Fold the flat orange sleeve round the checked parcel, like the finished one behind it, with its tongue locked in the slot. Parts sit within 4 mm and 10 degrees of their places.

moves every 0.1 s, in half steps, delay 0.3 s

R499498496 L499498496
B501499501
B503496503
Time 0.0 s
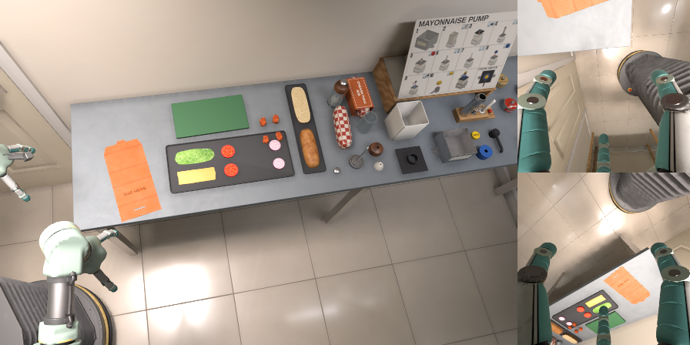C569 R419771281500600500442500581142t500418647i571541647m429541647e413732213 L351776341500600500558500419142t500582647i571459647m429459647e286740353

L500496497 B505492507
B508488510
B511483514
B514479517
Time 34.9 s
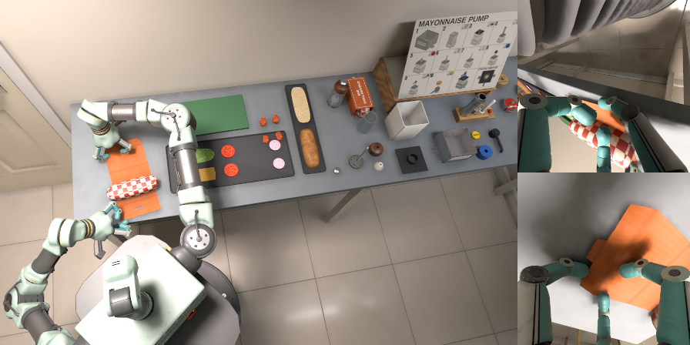C569 R398844391505599489536488407048t500467633i528516632m472516632e464773386 L416843325551579533434561457010t500499646i516490608m483491608e350834258

R506440479490500497500
R510436472487500494500
R513434462485500494500t500503499 Lt500503502
R515438454485500494500e498464493
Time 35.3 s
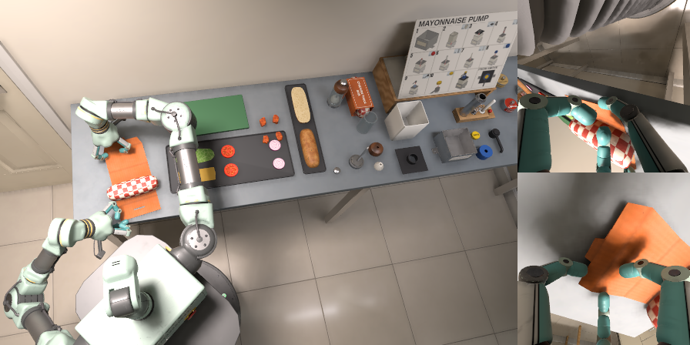C569 R399838390505599487535487407049t500466633i528516632m472516632e465769385 L415843325551579533434561457010t500499646i516490608m483491608e350834258

R519442445485500494500t500504499
R521450437487500494500t500503500
R525460432489500495500
R525466430492500498500t500501500
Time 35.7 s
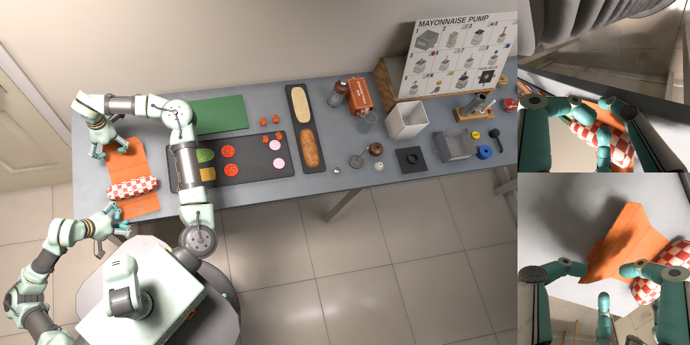C569 R401827384508598479534478409049t500467632i528516632m472516632e466763385 L415843325551579533434561457010t500499647i516490608m483491608e350834258

R526478428494500498500
R524484434t500499503i502501503m498501503
R513478462500500500500t500498503 Lt500504502
R501470498504500501500t500497504i504502505m497502505
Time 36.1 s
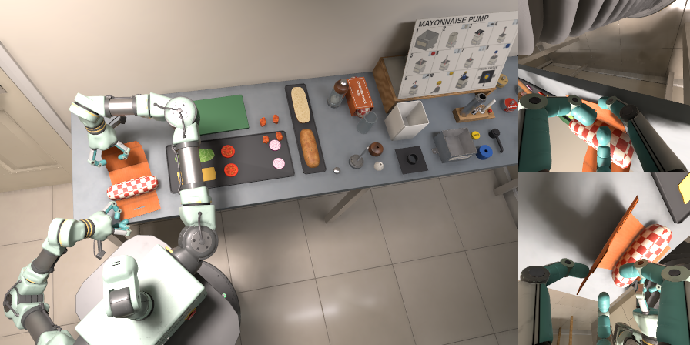C569 R405821374510596474534472410047t500469633i528516632m472516632e469761385 L415843325551579533434561457010t500499647i516490608m483491608e350834258

R482478545506500502500t500495505i503502504m497502504
R471498577508500502500t500495504i502501503
R467526590508500502500t500492504i503502504m497502504
R468548585508500502500t500498501i502501503m498501503
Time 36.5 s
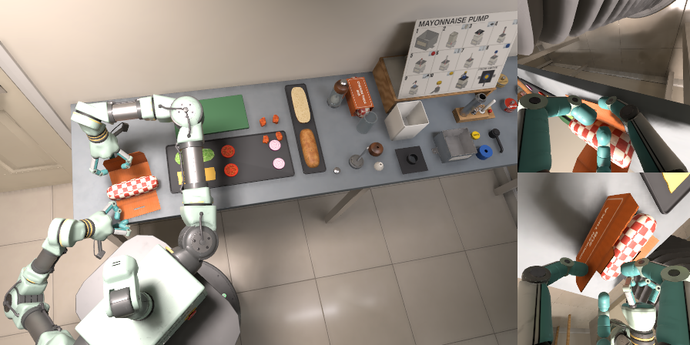C569 R407817367510596474534472410054t500466637i531518637m469518637e471759384 L415843325551579533434561457010t500499647i516490608m483491608e350834258

R477562560t500497504i504502506m496502506
R489564532500500500500t500500502i501501503m498501503
R501546496492500498500t500496505i504502505m496502505 Lt500505502
R513520466485500496500t500498503i502501503m498501503
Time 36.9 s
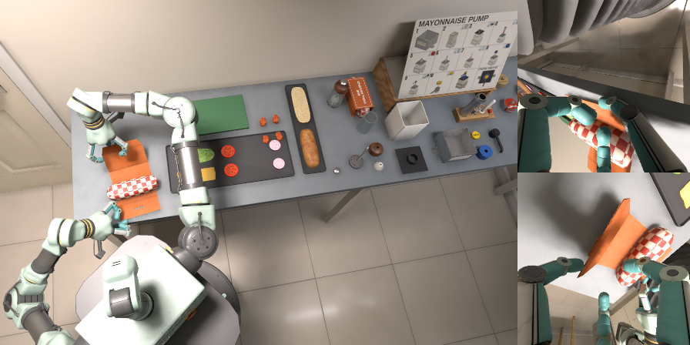C569 R402821381509597477534476409064t500460641i534520641m466520641e466760384 L415843325551579533434561457010t500499647i516490608m483491608e350834258

R521492439481500493500t500495502i505503502m495503502
R527474424481500493500t500499501i505503501m495503501
R527462424485500494500t500497500i505503500m495503500
R525458430t500497500i504502500m496502500
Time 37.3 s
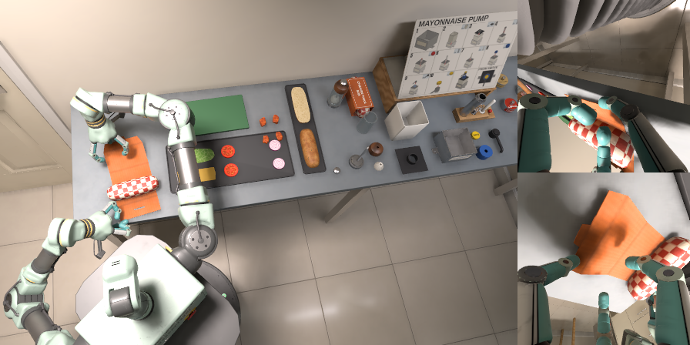C569 R401829383510596473534472410078t500449647i539522646m461522646e465765385 L415843325552579533434561457009t500500646i516490608m483491608e350834258

R525452430t500496500i504503500m496502500
R526448428502500501500t500495500i505503500m495503500
R529448419506500502500t500496500i505503500
R533456411511500505500m497502500
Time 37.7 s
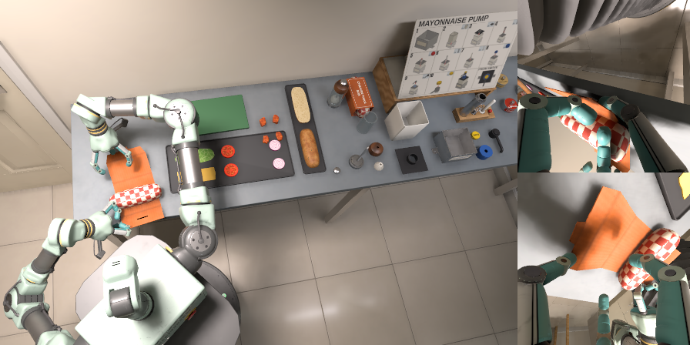C569 R406824370513593466533464413088t500446647i544525647m456525647e469763385 L415843325551579533434561457009t500500646i516490608m483491608e350834258

R535474402513498506500m498501500
R535492404514498504500t500504500
R525490430512500503500t500508501
R511482466510502501500t500512502
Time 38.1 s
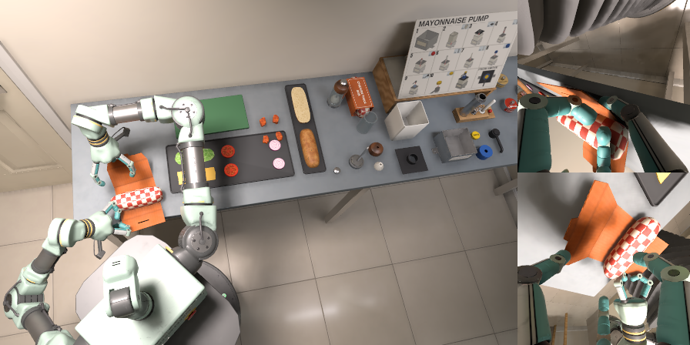C569 R411815357511595471533469411101t500436646i549528647m452528647e475759385 L415843325551579534434561457009t500500646i516490608m483490608e350834258

R498466501510512501500t500513502
R487450525515522500500t500506500
R482450543516534500500t500500499
R482460557516540500500t500497500
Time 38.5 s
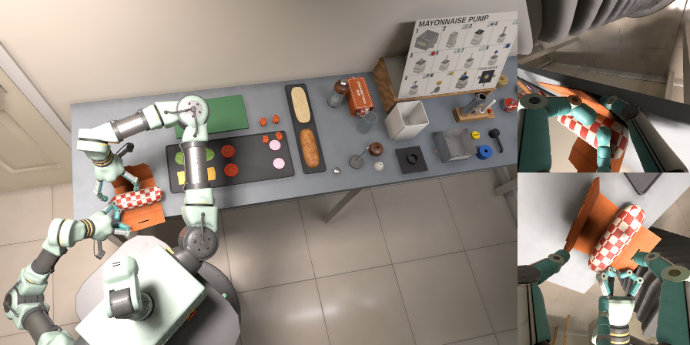C569 R415812347508598481534480408098t500442647i549529647m451528647e475756384 L415843325551579534434561457009t500500646i516490608m483490608e350834258

R479474575515542500500t500497500
R478484587515544500500
R478492596513544499500
R480494596510544501500
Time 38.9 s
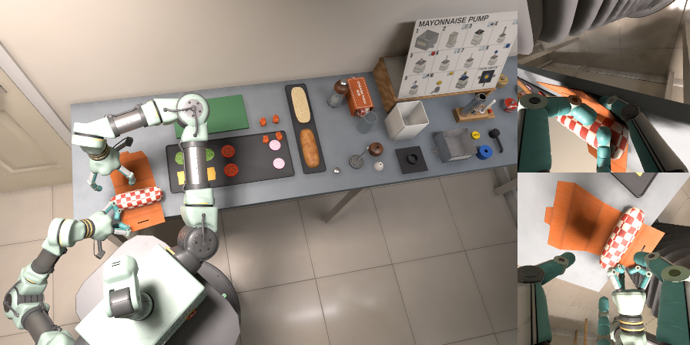C569 R411805355504599489515489402097t500444647i549529647m451528647e476751383 L415843325551579534434561457009t500500646i516490608m483490608e350834258

R479498598510544501500e490496497 Lt500504503
R481500599510544501500
R482500597510544501500
R482500595508544502500
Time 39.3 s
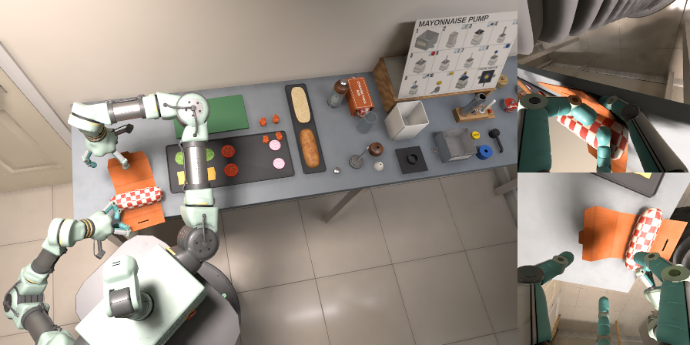C569 R407804373502600495488495401097t500443647i549529647m451528647e476751382 L415843325551579533434561457009t500500646i516490608m483490608e350834258

R484500587508544502500
R487500579508544502500
R488500565507544504500
R490502551507542504500
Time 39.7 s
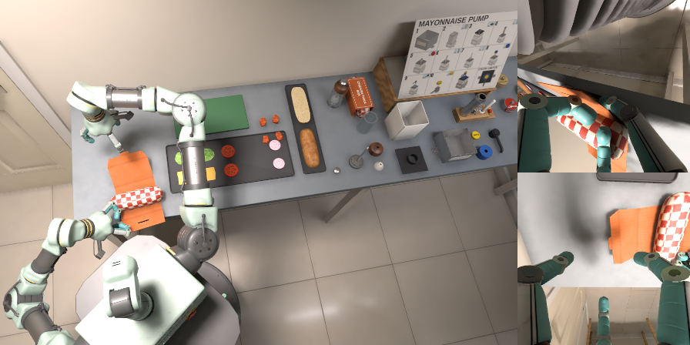C569 R404804390501600499462499407097t500443647i549529647m451528647e473751382 L415843325551579533434561457010t500500647i516490608m483490608e350834258

R496502530505528504500 Lt500505502
R499500512502514501500
hold
hold
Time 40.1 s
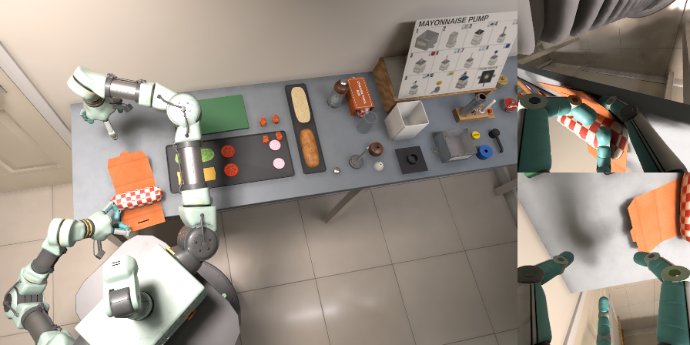C569 R402805402499600503440502420097t500443647i549529647m451528647e470752382 L415843325551579533434561457010t500500647i516490608m483490608e350834258

hold
R509502475494500498500t500496500i504502500m496502500
R518510451486500496500t500489500i510505500m490506500
R530520421479500492500i509505500
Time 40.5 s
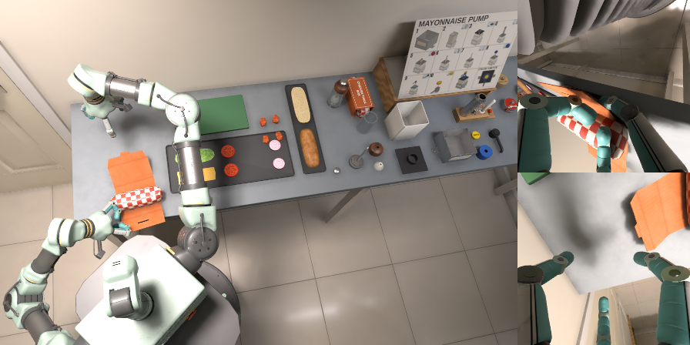C569 R402805403499600503437502423097t500443647i549529647m451528647e470752382 L415843325551579533434561457009t500500647i516490608m483490608e350834258

R537526402472502490500 Lt500505502
R542530391468502487500
R543532387466502489500
R545532388466500489500
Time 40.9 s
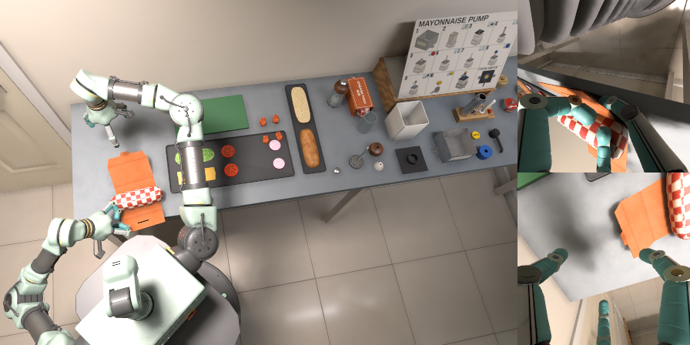C569 R406808392503600492437496423118t500433647i558533647m442534647e474754383 L415843325551579533434561457009t500500647i516490608m483490608e350834258

R543532387468500489500
R542534391468500489500
R541538395466502489500
R533550416464502486500 Lt500504502
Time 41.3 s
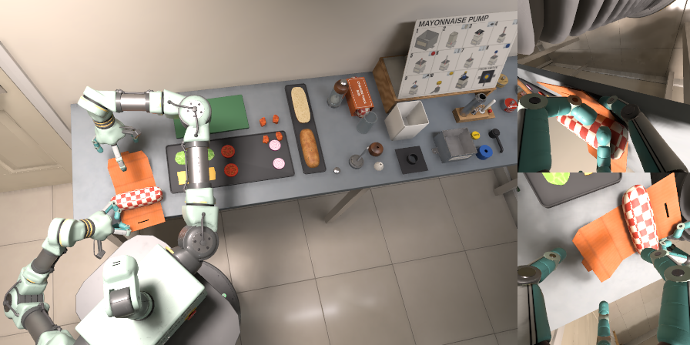C569 R414814372510596473435485425119t500432647i558534647m441534647e479760385 L415843325551579533434561457009t500500646i516490608m483490608e350834258

R525564438462500486500
R511570466466500489500
R504568485470500490500
R501558496
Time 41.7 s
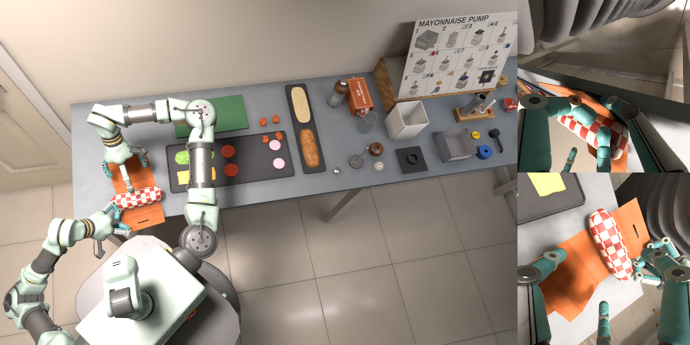C569 R421823356517587454433476430119t500432647i558534647m441534647e481770387 L415843325551579534434561457009t500500646i516490608m483490608e350834258

R501546498490500497500e489524501
R501532498
R501522498 Lt500504503
R501512498
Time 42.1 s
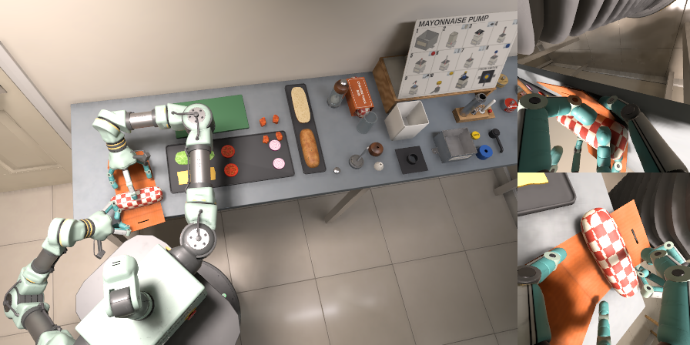C569 R421834354521579443432470433119t500432647i558534647m441534647e479778388 L415843325551579533434561457009t500500646i516490608m483490608e350834258

hold
hold
R500502500
R497500503
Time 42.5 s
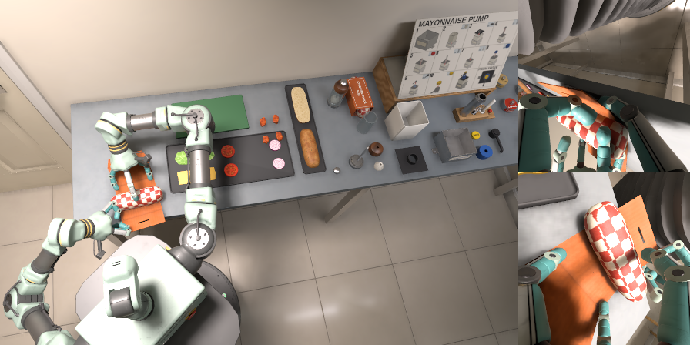C569 R421836354521579442432469434119t500433647i558534647m442535647e479778388 L415842325551579534434561457009t500500647i516490608m483490608e350834258

R495500509
R493500519t500499500m498499500
R491500526m498498499
R489500532t500498499 Lt500505502
R487500534t500497499
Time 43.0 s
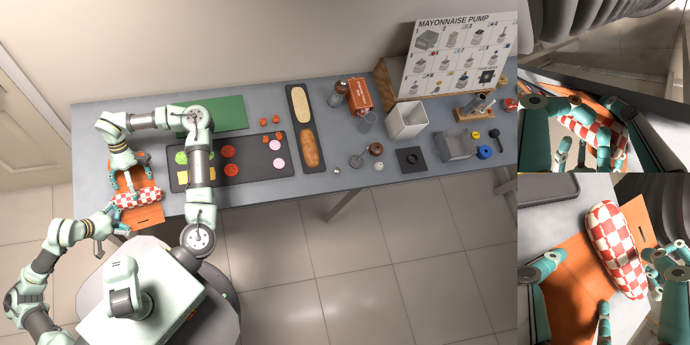C569 R421836356521579442432469434118t500433647i558534647m442535647e478778388 L415843325551579534434561457010t500500647i516490608m483490608e350834258

R487500534m498498500
R489500534t500497500m497498500
R489500534t500497500
R489500534t500496500
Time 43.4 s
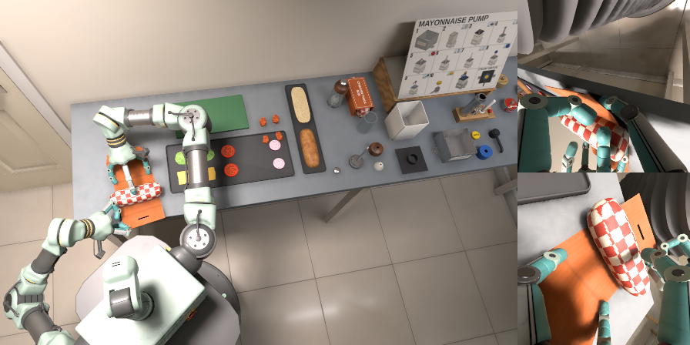C569 R419836361521579442432469434118t500433646i558534647m442534646e476778388 L415843325551579534434561457009t500500647i516490608m483490608e350834258

R489500534
R489500534
R490500528
R492500521m496500500
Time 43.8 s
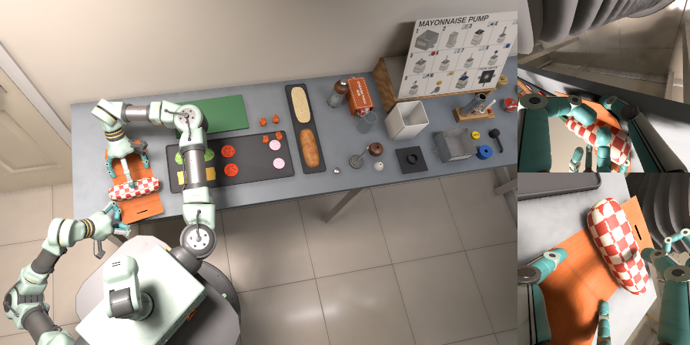C569 R417836367521579442432469434119t500433647i558534647m442533647e472777387 L415843325551579534434561457009t500500647i516490608m483490608e350834258

R496500514
R498500506t500497499
hold
Lt500504502
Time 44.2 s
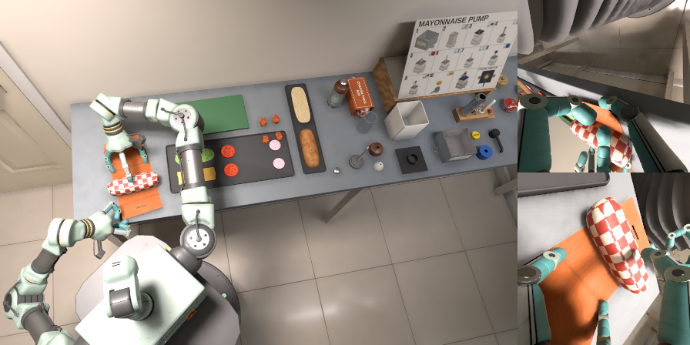C569 R415836371521579442432469434119t500432647i558534647m442533647e470776387 L415843325551579534434561457009t500500647i516490608m483490608e350834258

Rm495501499
Rt500499500m498500499
R501494498m498501499 L504500499501500498500
R502488494504500501500t500499500 L507498498504500495500
R507486483515498504500t500500499 L509498496504500493500
R512486470527494507500t500501500m501500500 L512496495505500491500
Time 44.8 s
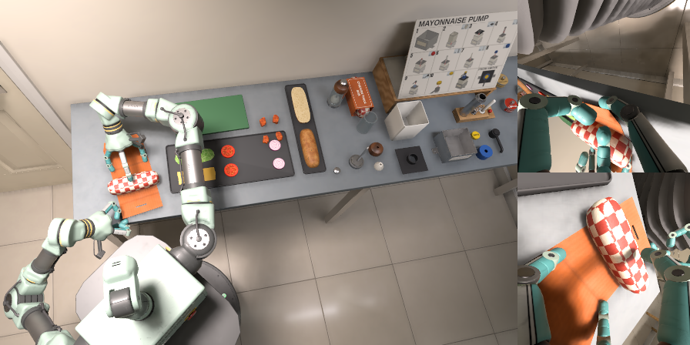C569 R415836372521579442432469433119t500432646i558534647m442533647e469776387 L415843325551579534434561457009t500500647i516490608m483490608e350834258

R514490462538494513500t500505501i495497501m507497501 L512496495504500493500t500504501
R515494461541498515500t500504501i498499500m504498501 L512496495504500493500t500503501
R514498464541502515500i497498501m504498501
R511500468541506515500t500506501i493496501m507496501
